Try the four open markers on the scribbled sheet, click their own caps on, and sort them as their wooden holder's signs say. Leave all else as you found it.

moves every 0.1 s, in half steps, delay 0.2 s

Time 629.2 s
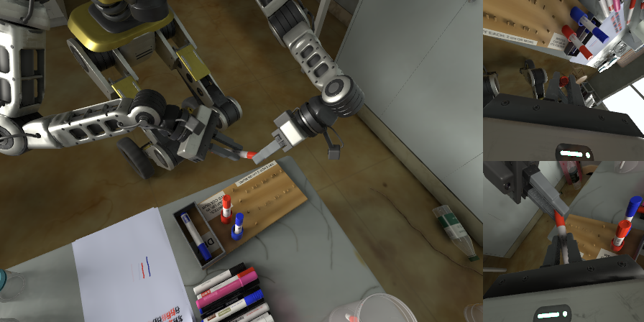C557 R506623335583556493475525407015e390609335 L516620331435573481455442432016e535587411

R492500498
R485502502
R481504503
R487504503
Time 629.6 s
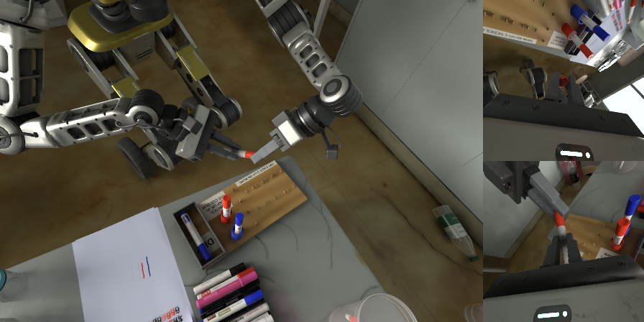C557 R503623336584554491474525407015e387608337 L513621331433573482455442432016e534588411

R493502502 L500502500
hold
hold
R500498500
R502498499 L504500499500500500518
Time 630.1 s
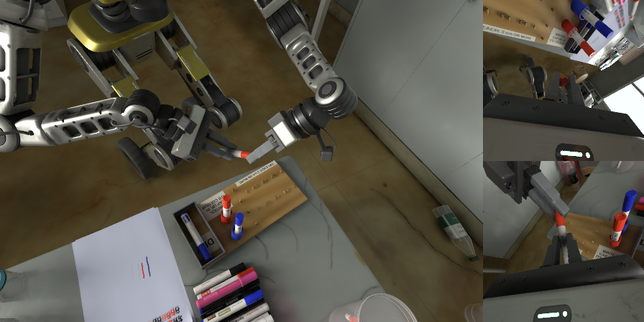C557 R502624336584554491474525407015e385608337 L512621331433572483455442432016e533589411

hold
L502500501
hold
L502498501
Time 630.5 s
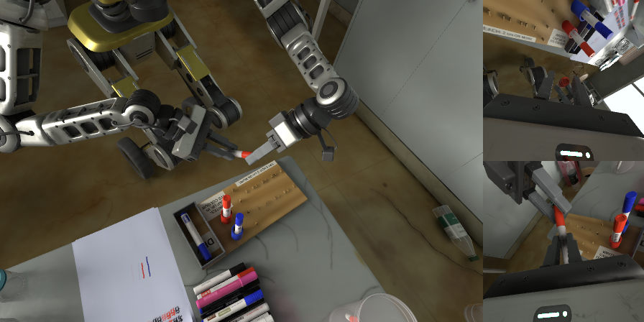C557 R502624336584553491474525407015e385608337 L512621331433572483455442432034e533589410

L510488503
R498502499499500502500 L521480506501500498503
R488508492502506507500 L530478512496500491500
R475514485503514513500 L534482520493500481503
R464522480505522520500e496508515 L527500522488500474500
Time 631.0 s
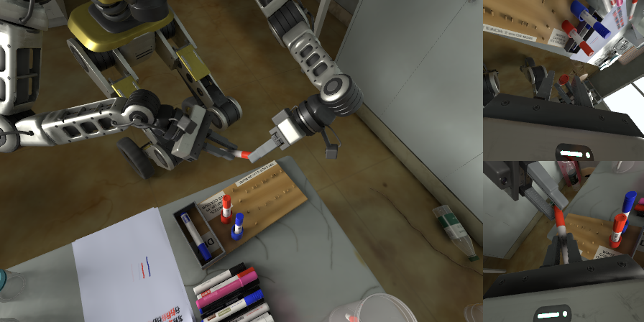C557 R502624336583554490473525407015e385608337 L515619332434573483454443432037e536587412

R457526476506526524500e497510518 L515516521487502470504
R451528474505526526500e499506512 L507526519488502466500
R451528474505526528500e502504507 L505526518487502465504
R450528476505526528500e505506505 L507528519486502467500
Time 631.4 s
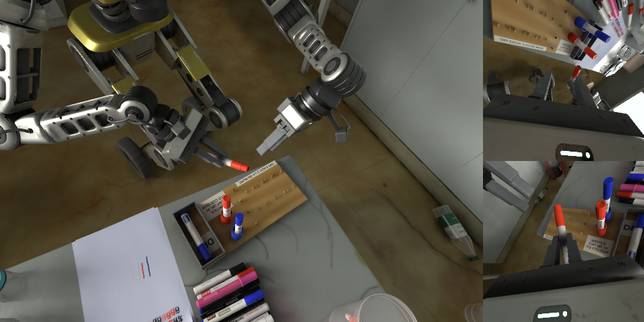C557 R494629331572567480455523414015e384609340 L520619336449583477442447437044e540590420

R451528474505526526500e507506506 L507528519486502467504
R451528474505526526500e508506502 L508526517487500465500
R454530471505526526500e513504499 L508524517487500465504
R460530464505526526500e519504497 L507524519488502468500
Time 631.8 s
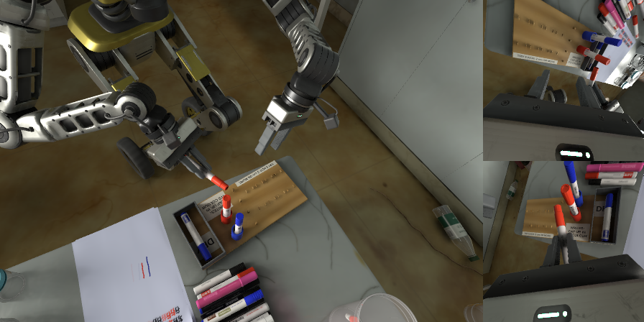C557 R483635326553580471436515425015e385610341 L522625340471590468430458443052e542594428

R468532456503526526500 L505524518488502468504
R487534441503522521500 L507524519487502465500
R507536427504516518500 L507522519487502465504
R527530424 L508522517486502467500
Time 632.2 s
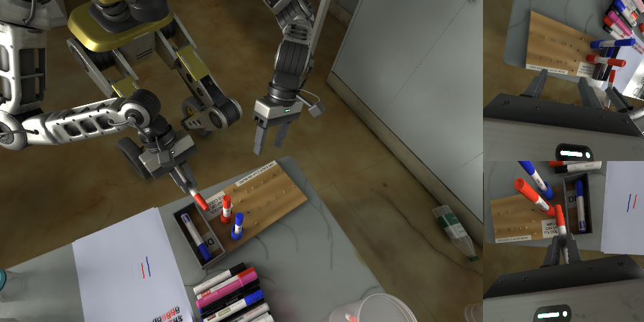C557 R475641318531589466421504439015e390611339 L523630344494591460420471447060e542596436

R537524433501504502500 L508522517486500467503
R532516449 L505522518486500467500
R524512465498500499500e526502495 L505520518488502468503
R513506483 L504516516489502470500
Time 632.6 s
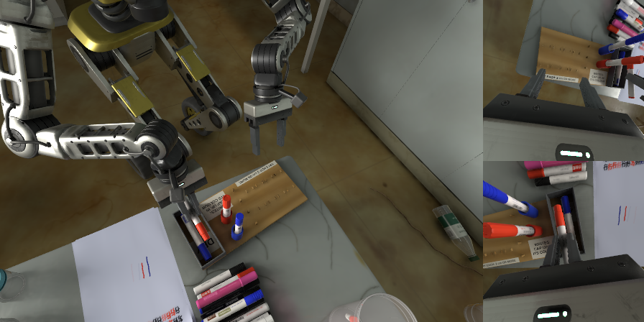C557 R481648303523591466417500444015e399610334 L525635348516585451415487450067e542599442

R504502493 L505512512490500477500
L502506507495500486500
L501502502499500496500
hold
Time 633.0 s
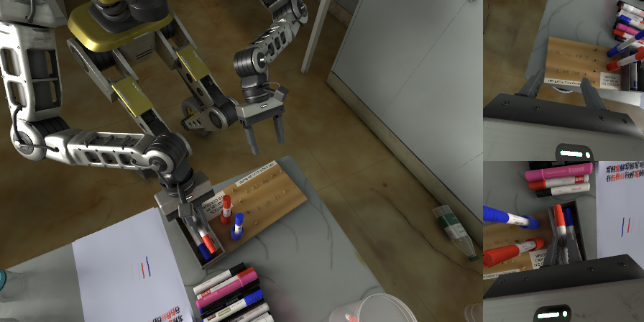C557 R483649299523591465417500444015e401611334 L526638351531577444413500451070e541601446

hold
L500500500500500500500
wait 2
R501512502
R501524502
R501534502
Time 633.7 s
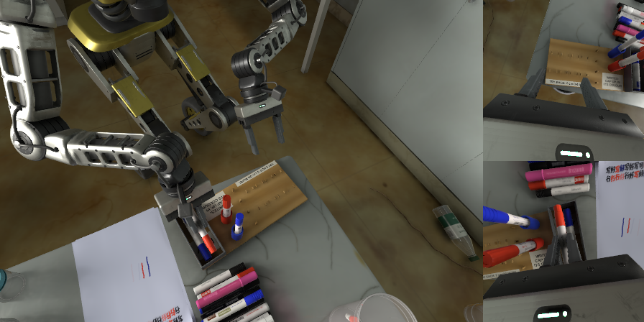C557 R483649299524591465417500444015e401611334 L526638351532577444413500451070e541601446

R501536502
R501532502
R500522500500500500510
R498512499500500500504
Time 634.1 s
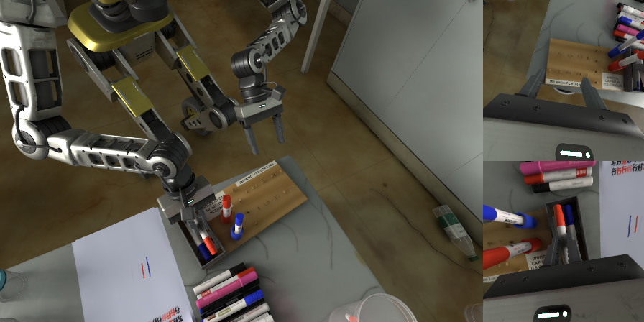C557 R484656300523591466417500444015e401612336 L526638351532577444413500451070e541601446

hold
hold
hold
hold
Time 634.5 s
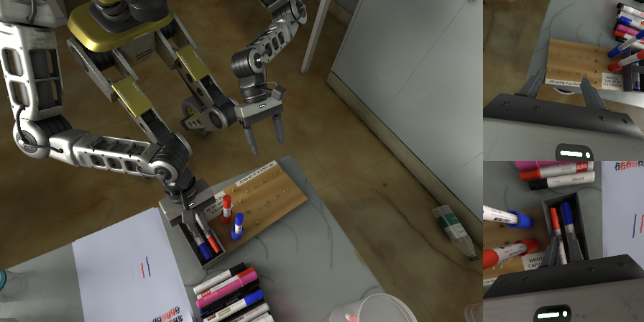C557 R483658300524591465417500444019e401612336 L526638351532577444413500451070e541601446

hold
hold
hold
R499490502
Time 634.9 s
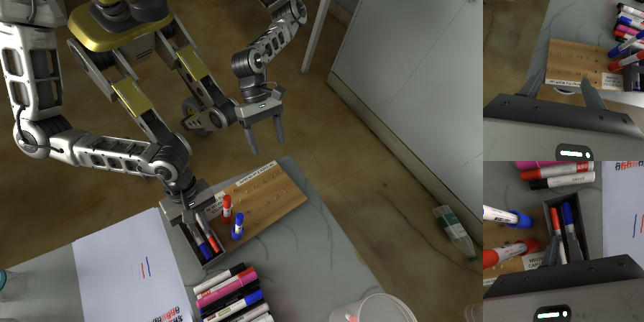C557 R484658300524591465417500444019e401612336 L526638351532577444413500451070e541601446

R497474505
R487452519
R472440534499498498519e468496504
R456444540492494492500e438492514
R445456537483490487539
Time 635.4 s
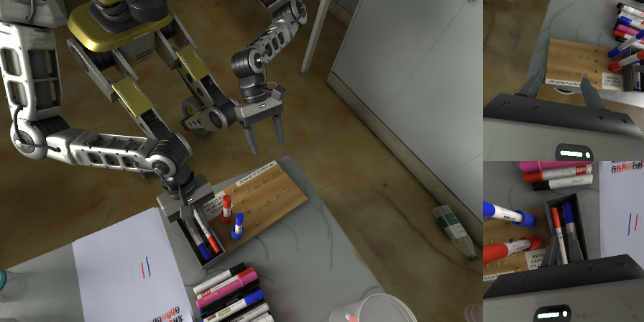C557 R482651303524591465418500443019e397611336 L526638351531577444413500451070e541601446

R442470530476486483500
R448480523474484481511
R458486518480486482500
R470490513485490488500
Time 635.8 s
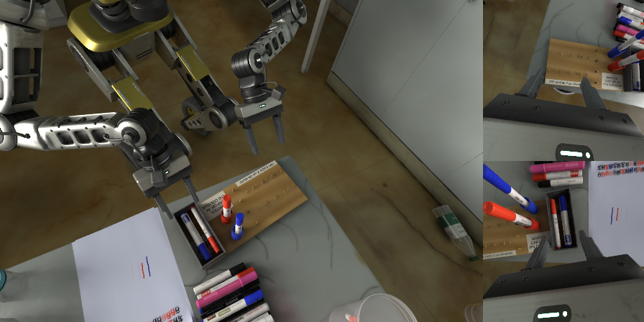C557 R470642310536582456423500437070e376605340 L526638351531577444413500451070e541601446

R484496506491494494500
R495500503497498497500
hold
hold
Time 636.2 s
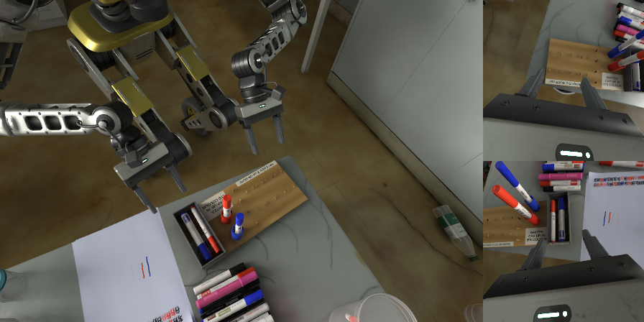C557 R465640312546574451427500432070e368600342 L526638351531577444413500451070e541601446

hold
hold
hold
hold
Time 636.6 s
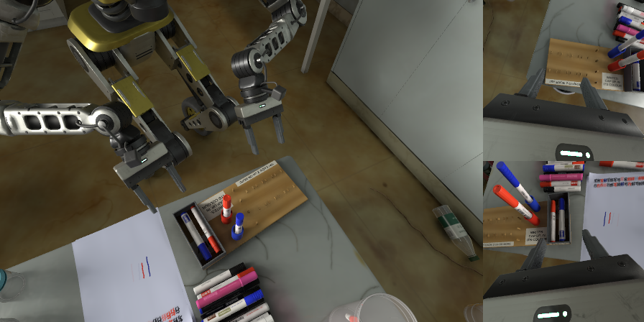C557 R465640312546574451427500432070e368600342 L526638351532577444413500451070e541601446

hold
hold
hold
hold
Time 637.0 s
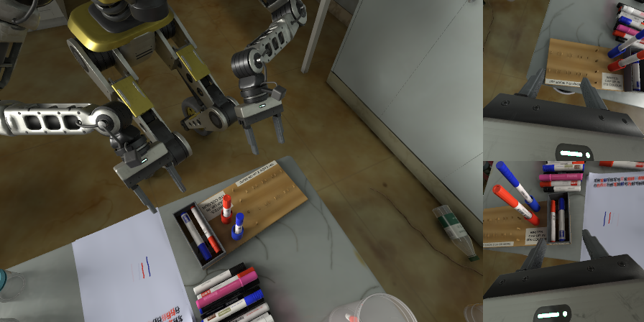C557 R465641312545574451427500432070e368600342 L526638351532577444413500451070e541601446

done
